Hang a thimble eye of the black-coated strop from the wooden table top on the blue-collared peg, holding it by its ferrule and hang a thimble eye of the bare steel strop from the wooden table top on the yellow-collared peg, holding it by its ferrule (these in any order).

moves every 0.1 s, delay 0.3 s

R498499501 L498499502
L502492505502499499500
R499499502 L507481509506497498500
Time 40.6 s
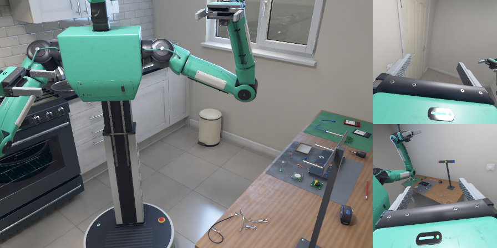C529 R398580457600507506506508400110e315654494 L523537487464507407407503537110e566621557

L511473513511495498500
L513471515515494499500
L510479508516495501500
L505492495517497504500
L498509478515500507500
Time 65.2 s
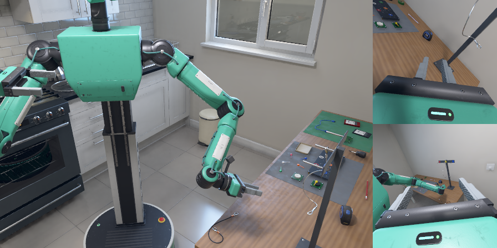C529 R398579457600507506506508400110e314653494 L571701474593536507516476404030e547651552

L474532515504486511500
L473530517504486510500
L474530518504487510500
L477532518503488509500
L482533518502490507500
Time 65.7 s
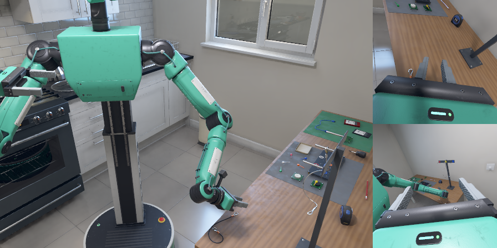C529 R398579457600507506506508400110e314653494 L558721481578553533544490411030e535662548

L490530513501494504500
L499524508
L501514504
hold
hold
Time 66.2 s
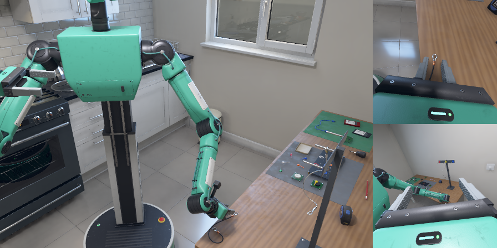C529 R398579457600507506506508400110e314653494 L549738489564559548560500420030e526668546

hold
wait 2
L500499500
L501499500
hold
hold
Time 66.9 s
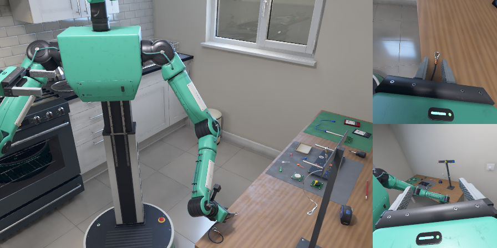C529 R398579457600507506506508400110e314653494 L550740489564560548560500420030e526668546

hold
L501499502
L503500503500501500500
L504501503
L504502503500501501500
L504502503
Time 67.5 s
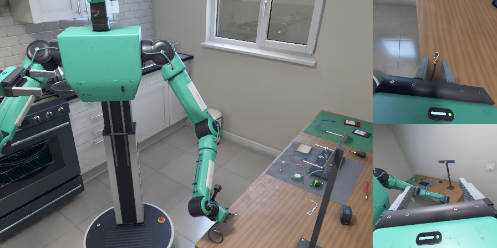C529 R398579457600507506506508400110e314653494 L551741489565560547559500419030e526668547

L505501503499501500500
L504501503
L502503503
L501503502
L501503501
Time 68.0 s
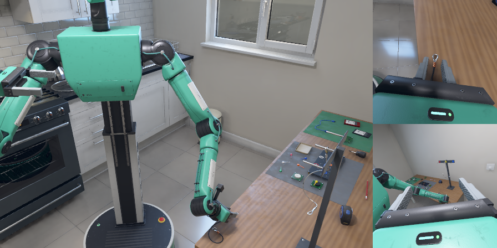C529 R398579457600507506506508400110e314653494 L553742490565560546558500418030e527668548

L502503501
L502504501
L501504501
L501503502
L501503502
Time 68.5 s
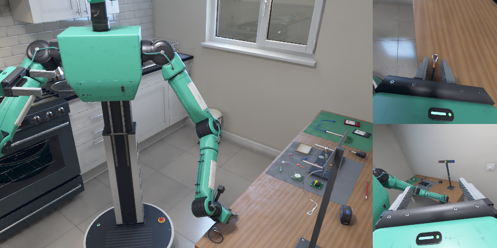C529 R398579457600507506506508400110e314653494 L554745491565560546558500418030e527668548

L501504502
L499499501
hold
hold
hold
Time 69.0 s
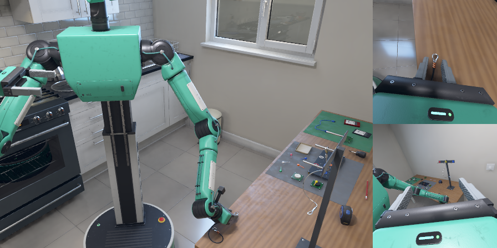C529 R398579457600507506506508400110e314653494 L554745491565560546558500418030e526668547

hold
hold
L500499501500500500470
hold
hold
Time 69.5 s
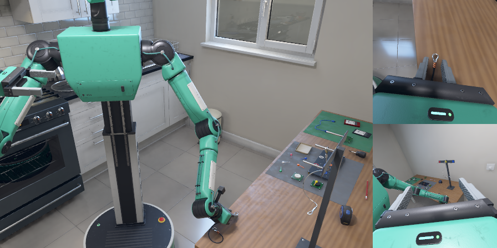C529 R398579457600507506506508400110e314653494 L554745491565560546558500418030e526668547

hold
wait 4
L500490501
L501480500500501499500
L503473497499506495500
L505470494497511492500
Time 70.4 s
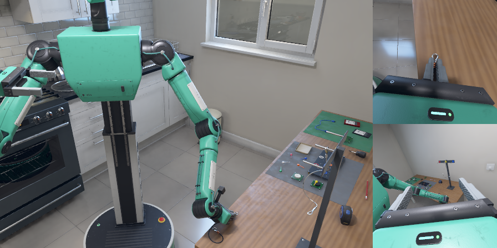C529 R398579457600507506506508401110e314653494 L554744491565560546558500418007e527668548

L507468492496513490500
L507469490496513488500
L508469487496513488500
L509469485496513488500
L510469484496513488500
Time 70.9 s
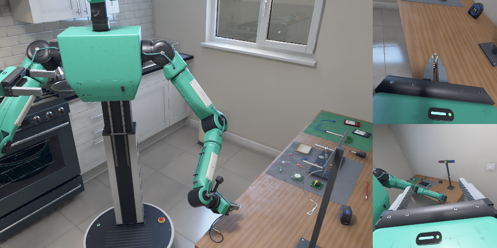C529 R398579457600507506506508400110e314653494 L557728487581551529540488409007e536663553

L510470483495513487500
L510470481495512487500
L509469480495512487500
L509469479495511487500
L510469478495511486500
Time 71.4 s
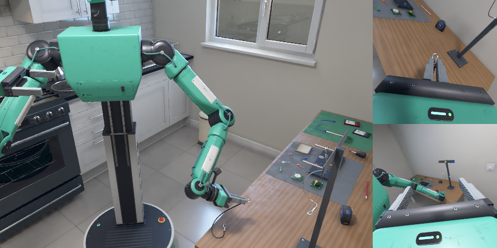C529 R398579457600507506506508400110e314653494 L563712477595532504513474404007e543657554

L509468477495511486500
L509468477496510485500
L508468476496510485500
L507467476496509485500
L507466476496509484500
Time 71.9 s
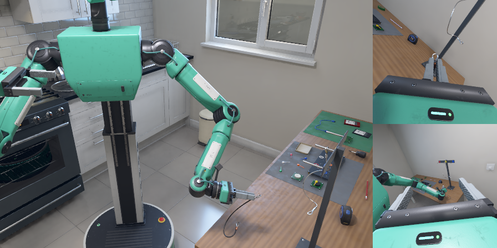C529 R398579457600507506506508400110e314653494 L569694463598503481483466407007e547651551

L507465475496509484500
L506465476497509484500
L505464475497508484500
L504463475497508484500e504487485
L504462476498508483500
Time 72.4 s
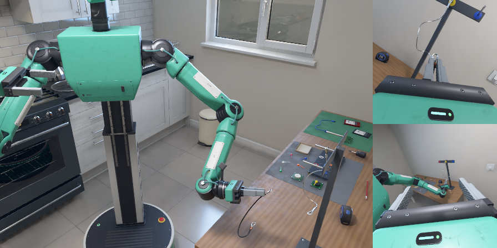C529 R398579457600507506506508400110e314653494 L573677451591476467460469414007e550645546

L504460476498508483500
L503460478498507485500
L503465483499505489500
L502474489500503494500
L501486496
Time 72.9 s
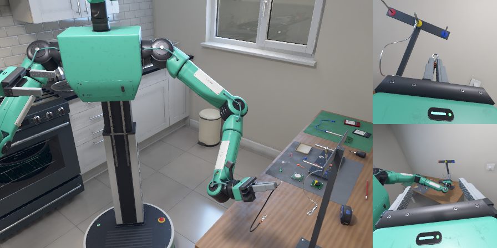C529 R399579457600507506506508400110e314653494 L576655436573447456440482422007e553638539

L500494500500500499500
hold
hold
hold
hold
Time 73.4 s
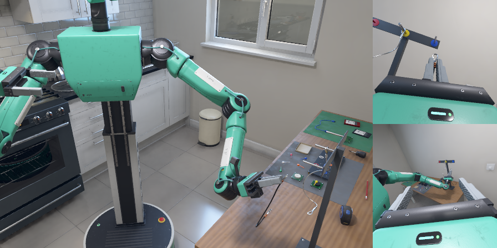C529 R398579457600507506506508400110e314653494 L576650434570444455438484423007e554636539

hold
hold
hold
L498499501
hold
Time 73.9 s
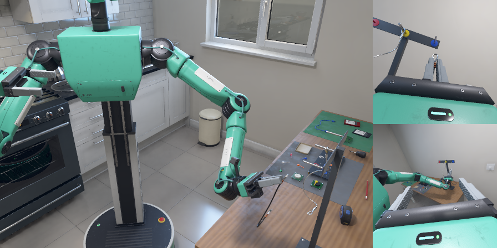C529 R398579457600507506506508400110e314653494 L576650434570445455438484423007e554636539

hold
hold
hold
hold
hold
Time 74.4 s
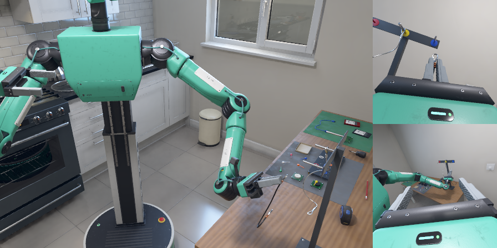C529 R399579457600507506506508400110e314653494 L576650434570445455438484423007e554636538

L503487502
L506476502
L510468501
L512467501
L510473500
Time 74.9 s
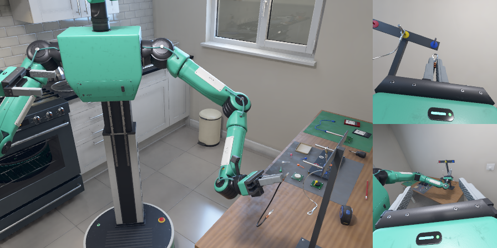C529 R399579457600507506506508401110e314653494 L578645434570445455438484423007e556633540

L506483499
L503491500
hold
hold
hold
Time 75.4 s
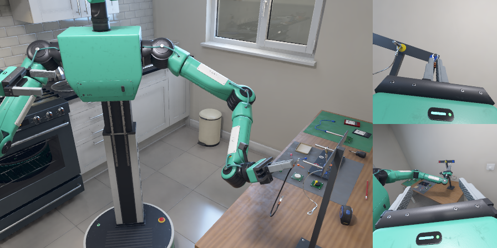C529 R399579457600507506506508400110e314653494 L583634433570445455438484423007e560628542

hold
hold
hold
hold
L499498501
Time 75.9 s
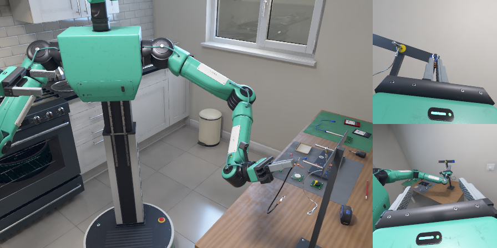C529 R399579457600507506506508400110e314653494 L583634433570445455438484423007e560628542

hold
hold
hold
hold
hold
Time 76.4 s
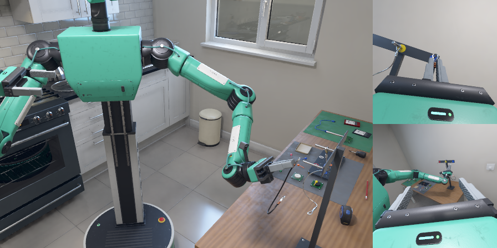C529 R399579457600507506506508400110e314653494 L583634433570445455438484423007e560628542

L500498500
L501497499
L502496498
L503497498
L503498498
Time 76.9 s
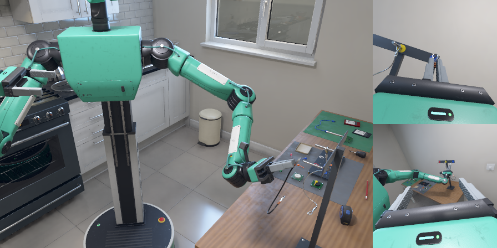C529 R399579457600507506506508400110e314653494 L583634433570445455438484423007e560628542

L503498497
L503498497
L503498498
L503498498
L503498498e498498494
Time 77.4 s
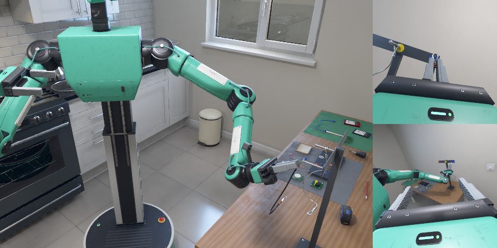C529 R399579457600507506506508400110e314653494 L586634431570445455438484423007e559628541

L503498498
L504498498
L503499497
L503498497
L503498498
